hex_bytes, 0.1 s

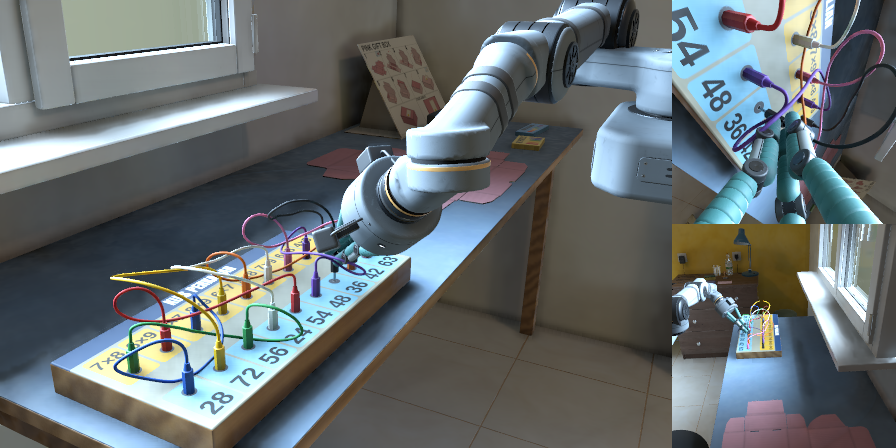R 5 339 805, -35 62 70, -90 -42 -8, 7. Camera 430, 0 35 94, 100 0 0

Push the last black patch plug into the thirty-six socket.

8037F6810800800800FF2
